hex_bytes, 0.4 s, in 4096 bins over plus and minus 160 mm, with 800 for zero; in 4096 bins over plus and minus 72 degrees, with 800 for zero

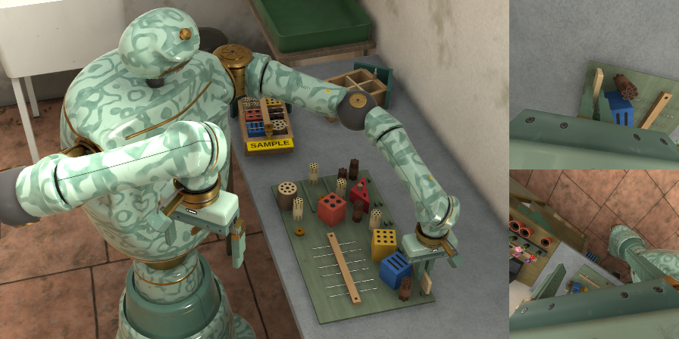R -96 806 711, 0 100 1, -91 -1 41, 110. L 363 1206 978, 0 100 0, -98 0 -22, 6. Base. Camera 1262, -1 67 74, 100 2 0

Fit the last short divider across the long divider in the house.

80080080080080080000080A7FA693800800800FF3800800800
